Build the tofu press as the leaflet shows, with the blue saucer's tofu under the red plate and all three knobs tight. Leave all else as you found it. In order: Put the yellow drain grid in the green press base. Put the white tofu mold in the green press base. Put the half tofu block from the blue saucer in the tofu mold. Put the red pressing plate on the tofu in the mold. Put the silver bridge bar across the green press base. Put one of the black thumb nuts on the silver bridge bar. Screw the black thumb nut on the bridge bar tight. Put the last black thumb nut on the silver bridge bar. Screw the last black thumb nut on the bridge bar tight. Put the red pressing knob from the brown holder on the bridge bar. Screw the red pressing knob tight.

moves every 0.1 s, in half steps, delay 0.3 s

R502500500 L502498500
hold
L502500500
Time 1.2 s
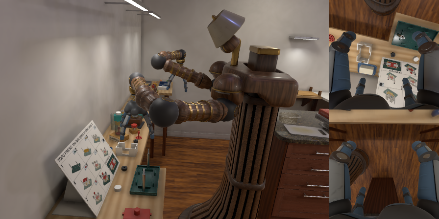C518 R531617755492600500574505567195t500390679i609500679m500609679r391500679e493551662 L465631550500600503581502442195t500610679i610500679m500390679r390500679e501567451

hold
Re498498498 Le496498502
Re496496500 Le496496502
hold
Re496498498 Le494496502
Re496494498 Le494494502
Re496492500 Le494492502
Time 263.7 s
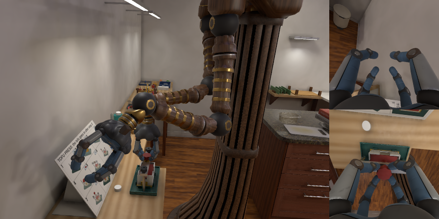C518 R482648511501600500569499573040t500470677i530500678m499530678r470500678e566569573 L443596398443554438474417451054t500537678i537500679m500463679r463500678e564595496

R502498504500418500500t500497500i503500500r498500500
R502500504500400498500t500499500m501502500
R504500502500396500500
R504498504498396500500e483512517
R504498504498396500500t500499500i501500500m500502499r498500499
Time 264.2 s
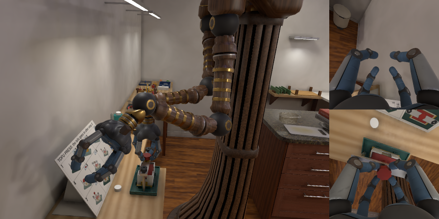C518 R482647511500600501533500595047t500467678i533500678m499533679r467500679e563572577 L443596398443554438474417451054t500537678i537500679m500463679r463500678e564595496

R502498502500396500500t500498501i502500501m500502500r497500500
R502500502500396500500t500497501
R502498502500396498500i502500501
R502498502500396498500
R502498502498396500500e481506511
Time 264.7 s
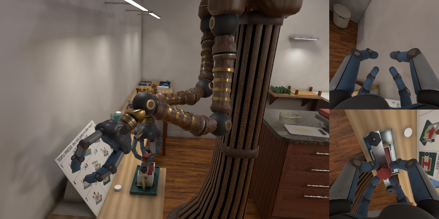C518 R482647511499600501438499579050t500466678i535500678m500536679r465500678e558577583 L443596398443554438474417451054t500537678i537500679m500463679r463500678e564595496

R502498502498396500500t500499500
R504498502500398500500
R504500504500400500500
R502498502500402500500
R500498502500402500500e482500505
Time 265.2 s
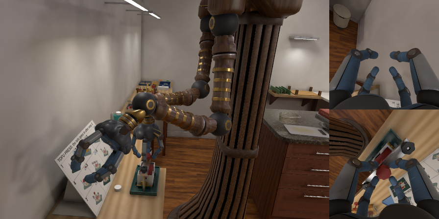C518 R482647511500600500400500491053t500464678i536500679m500536679r464500678e554579588 L443596398443554438474417451054t500537678i537500679m500463679r463500678e564595496

R502498502500402498500
R504498502500402498500
R502498502500402500500
R502498502500400500500
R502498502498400500500e486500505
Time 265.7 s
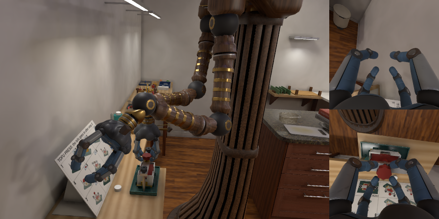C518 R482648511500600500449500414053t500463678i536500679m500536679r464500678e549581592 L443596398443554438474417451054t500537678i537500679m500463679r463500678e564595496

R502498504498402500500
R504498502500402500500
R502498502500402500500
R502498502500402500500
R502498504500400500500
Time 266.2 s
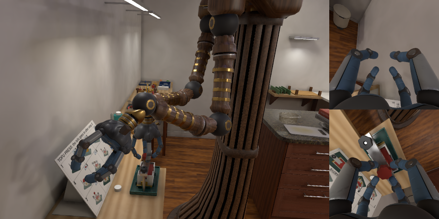C518 R482647511500600500540500408053t500463678i536500679m500536679r464500678e545582595 L443596398443554438474417451054t500537678i537500679m500463679r463500678e564595496

R502498502500400500500e486498503
R502498502498402500500
R504498502498402500500
R502498502500402500500
R502498502500410500500
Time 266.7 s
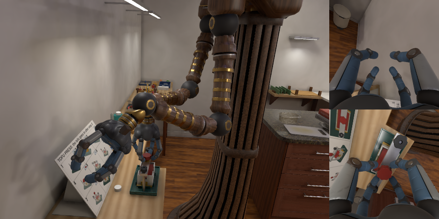C518 R482648511500600500598500479053t500463678i536500679m499536679r464500678e540582598 L443596398443554438474417451054t500537678i537500679m500463679r463500678e564595496

R502498502500446500500
hold
hold
Ri499500500m501499500
Rt500505500i494500500m501494500r505500500
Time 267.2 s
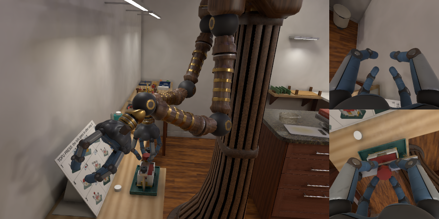C518 R482648511500600501588499548053t500463678i536500679m499536679r464500678e537582600 L443596398444554438474417451054t500537678i537500679m500463679r463500678e564595496

Rt500511500i488500500m500488500r511500500
Rt500511500r511500500
Rt500504500i494500499m500499499r505500500
Rt500503498i493500496m500492496r506500497
Rt500509495i484500492m500483492r515500492
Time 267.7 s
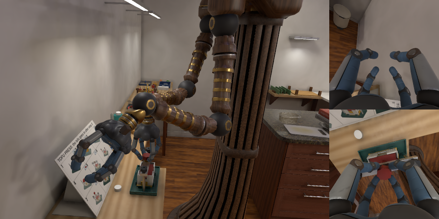C518 R482647511500600501588499547039t500471679i529500680m500530680r470500680e537582600 L443596398443554438474417451054t500537678i537500679m500463679r463500678e564595496

Rt500515492i476500487m500475487r523500487
Rt500515492i475500487m500474487r524500487
R502496502498526500500i476500487m500475487
R502496502498566500500e513496487
R502496502500590500500
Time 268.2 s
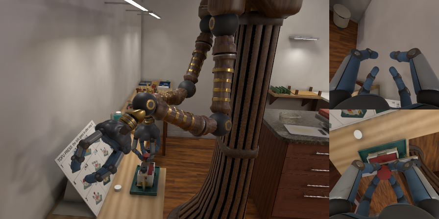C518 R482648511500600501589499545037t500472678i528500679m500529679r471500679e537582600 L443596398444554438474417451054t500537678i537500679m500463679r463500678e564595496

R502496502500598502500
R502496502500598502500
R502496502500598500500
R502496502500598500500
R502496500500598500500e515492479
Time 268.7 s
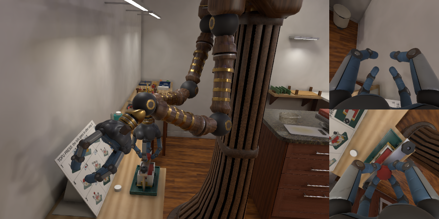C518 R482648511500600500596500470037t500472678i528500679m500529679r471500679e541582598 L443596398444554438474417451054t500537678i537500679m500463679r463500678e564595496

R502496500500598500500
R502496502500600502500
R500496502500602502500
R500496502500602500500
R500496502500602500500e515490477
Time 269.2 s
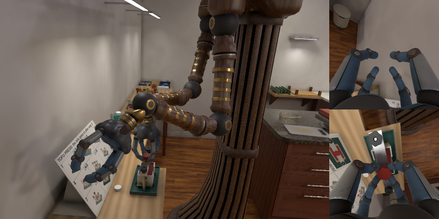C518 R482648511500600500532500405037t500472678i528500679m501529679r472500679e545582595 L443596398444554438474417451054t500537678i537500679m500463679r463500678e564595496

R500496502500602500500i476502487m498476487
R502496502500602502500
R500496502502602502500
R500494502500604500500
R500494502500604500500e517488477
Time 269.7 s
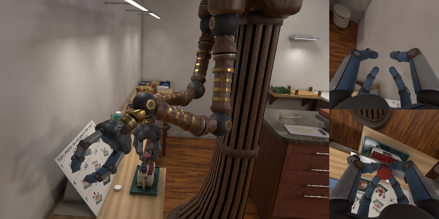C518 R482648511500600500440500420037t500472678i528500679m501528679r472500678e550581591 L443596398444554438474417451054t500537678i537500679m500463679r463500678e564595496

R500494502500602502500
R502494502500602502500
R502494502500602500500
R500494502500600500500
R502494502500592500500e515482475
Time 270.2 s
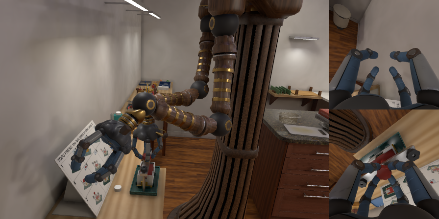C518 R482648511500600500400500505037t500472678i528500679m500528679r472500679e555579587 L443596398444554438474417451054t500537678i537500679m500463679r463500678e564595496

R502494502500584502500
R502494502502574502500
R502494502500566500500
R500494502500560500500i476504487m497477488
R500494502500554500500
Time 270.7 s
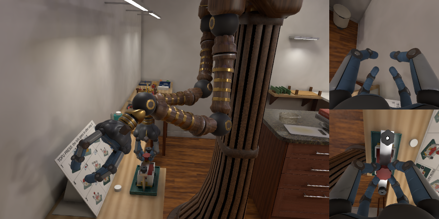C518 R482648511500600500437500578037t500472678i528499679m501528679r472500679e559576582 L443596398443554438474417451054t500537678i537500679m500463679r463500678e564595496

R500494502500548502500
R500494502500544502500i476507487m494477488r523495488
R500494502500538500500i476510487m490477488r522492488
R502494504500528500500i477513487m488477488r522488488
R502494504500516500500i478515487m486477488r523485487
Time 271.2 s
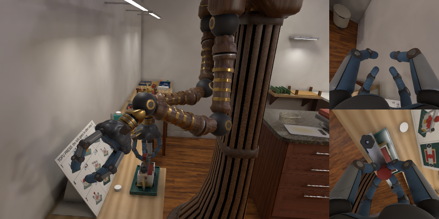C518 R482648511500600500484500599037t500472678i527494678m506528678r472507678e561575580 L443596398444554438474417451054t500537678i537500679m500463679r463500678e564595496

Ri479518488m485478488r523483487
Ri479519488m484478488r524482487
Rm483478488r524481486
Rt500510495i485511493m491484493r517489492
Rt500502499i497503499m497496499r504497499
Rt500499500i501500500m500501500r499500500
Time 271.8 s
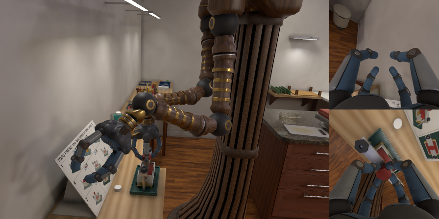C518 R482648511501600500491500600036t500472678i526493678m507527678r471508678e561574579 L443596398444554438474417451054t500537678i537500679m500463679r463500678e564595496

Rt500499500i501500500m500501500r499500500
R504496502t500499499i502501499m499502499r498499499
Rt500498499i502501499m499502499r498499499
Rt500494500i508503500m497507500r494497500
Ri508505501m495507501r495495501
Ri506505501m495505501r497495501
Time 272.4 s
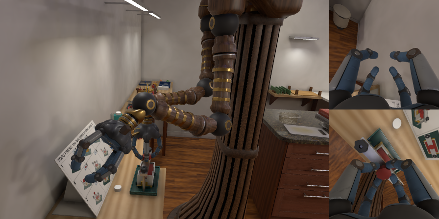C518 R482648511500600500493500600041t500469678i529492678m507530678r469508678e561574579 L443596398443554438474417451054t500537678i537500679m500463679r463500678e564595496

Ri502504500m496502500r499496500
Rr499497500
Ri500502500
R502498502500490502500
R502498502500456502500
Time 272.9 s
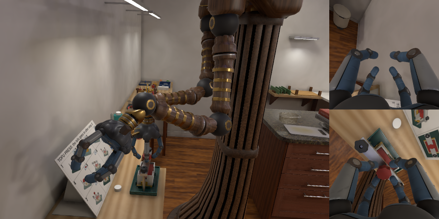C518 R482648511500600500493500600054t500463679i536498679m501536679r464502679e562574579 L443596398443554438474417451054t500537678i537500679m500463679r463500678e564595496

R502498502500426500500e486504505
R502498504500416500500
R502498504500416500500
R504500502500414500500
R504498502500414500500
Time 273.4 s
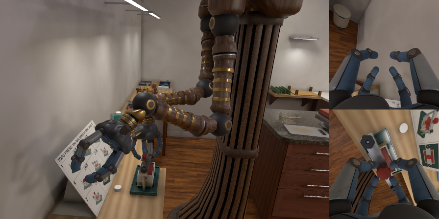C518 R482647511500600500449500586054t500463679i537500679m501537679r463500679e560576581 L443596398443554438474417451054t500537678i537500679m500463679r463500678e564595496

R502498504500416498500
R502498502500426498500
R502500502500458500500
hold
hold
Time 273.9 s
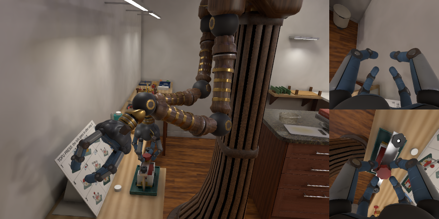C518 R482647511500600500405500531054t500463679i537500679m501537679r463500679e555578586 L443596398443554438474417451054t500537678i537500679m500463679r463500678e564595496

R504496502498500500500i499500500m499499500r501500500
Rt500506500i494500500m499494500r507500500
Rt500511500i488500500m500489500r512500500
Rt500511500i489500500m500489500r511500500
Rt500501499i497500498m500497498r504500498
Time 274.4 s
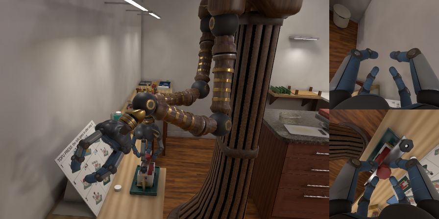C518 R482647511500600500402500519051t500465679i535500679m500535679r465500679e555579587 L443596398443554438474417451054t500537678i537500679m500463679r463500678e564595496

R502500502t500506495i489500493m500490494r512499493
Rt500512492i480500488m500482489r520499488
Rt500514492i479500488m500481489r521499488
R502496502500502500500t500513493i480500489m500482490
R502496502500526500500e505488484
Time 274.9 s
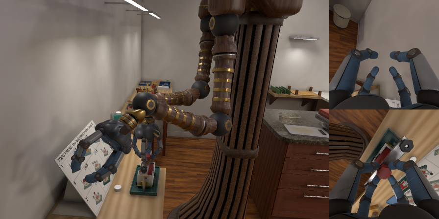C518 R482648511500600500402500519039t500470678i529500678m500529678r471501679e555579587 L443596398444554438474417451054t500537678i537500679m500463679r463500678e564595496

R502496502500558500500
R502496500500570502500i479502490m497483491r519497490
R502496500500566502500i479506489m493483491r519493490
R502494502500556500500i481510490m489483491r519488490
R502494502500548500500i482513491m487483492r519483490
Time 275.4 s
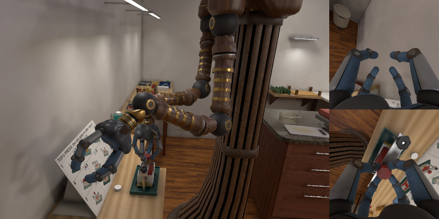C518 R482648511500600500411500545038t500470677i529495677m506528677r472506677e557578584 L443596398443554438474417451054t500537678i537500679m500463679r463500678e564595496

R502494502500540500500i482516491m486484492r519481490
R502496502500534500500i483517491m485484492r519479490
R504496502500524502500
Rt500513494i485519492m483485492r520478489
R506496502500506500500
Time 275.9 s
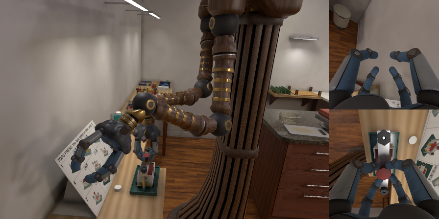C518 R482648511501600500438500578036t500470677i526492676m507526676r472510677e558576582 L443596398444554438474417451054t500537678i537500679m500463679r463500678e564595496

Rt501513494i485520492m482485492
Rt501512494i486514492m487485492r520483489
R506494504t500505497i494508497m493494497r509495496
Rt500499500i500499500m500501500r500499500
R504494502t500499500i501500500r499499500
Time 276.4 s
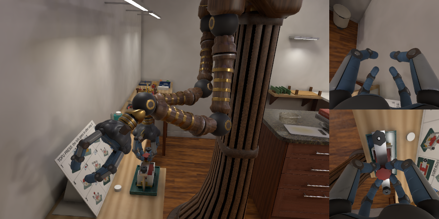C518 R482648511500600500442500582036t500471677i526493676m507526676r472511677e559576582 L443596398444554438474417451054t500537678i537500679m500463679r463500678e564595496

Rt500498500i501500500m499501500r498498500
R504496504t500498500i502501500m499501500r498498500
Rt500496500i503501500m499503500r496499500
Rt500490501i513505501m495512501r489495501
Ri514507501m494513501r489493501
Rt500494501i510506501m495510501r492492501
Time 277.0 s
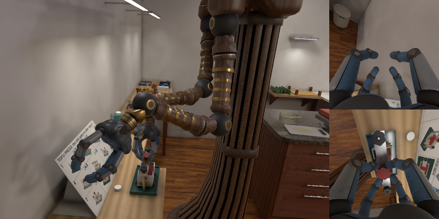C518 R482647511500600500444500583042t500468677i529492677m508529677r469511677e559576582 L443596398443554438474417451054t500537678i537500679m500463679r463500678e564595496

Ri504503501m497504501
Rr498497501
R502496502m499501501
R502494502i500501500r499499500
R502494502
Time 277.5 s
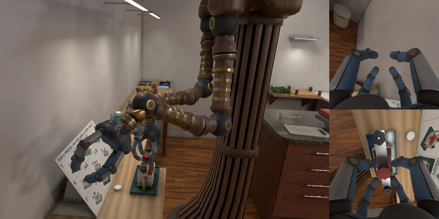C518 R482647511500600500444500583065t500458678i542499678m501542678r458502679e559576582 L443596398444554438474417451054t500537678i537500679m500463679r463500678e564595496

hold
hold
R504488502
R504478502
R504466504498500502500
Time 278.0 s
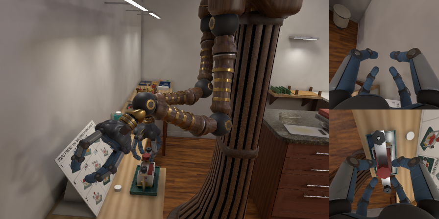C518 R482647511500600500444500583066t500458679i543500679m500543679r457501679e559576582 L443596398443554438474417451054t500537678i537500679m500463679r463500678e564595496

R504456506496500504500
R508454508490500506500e522508507
R509458512486500509500e529522523
R513468519479500513500e527542557
R513476523473500517500e520556587
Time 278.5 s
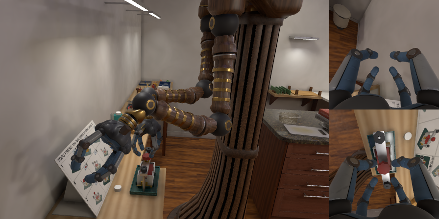C518 R482639511498600497444501583066t500458679i543500679m500543679r457500679e563578583 L443596398443554438474417451054t500537678i537500679m500463679r463500678e564595496

R513482527469500519500e509560611
R515484525469500519500e498558622
R517486523469500521500e492552628
R517486523467500520500e492542632
R517484525467500518500e492532630
